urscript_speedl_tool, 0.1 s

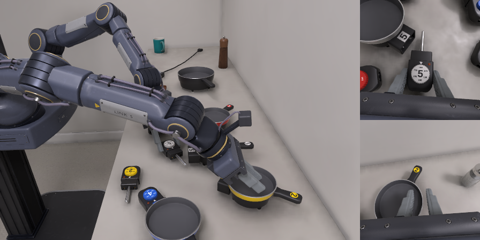R 154 417 477, 69 72 -3, -4 0 -100, 24. L -53 489 741, 28 82 -50, -87 0 -49, 49. Camera 1335, -2 47 88, 100 4 0

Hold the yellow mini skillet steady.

speedl(in_tool([0.000, 0.000, 0.000, 0.00, 0.00, 0.00]), a=5) # right
rq_move(199) # right
speedl(in_tool([-0.011, 0.001, 0.012, 0.00, 0.00, 0.00]), a=5) # left
rq_move(164) # left
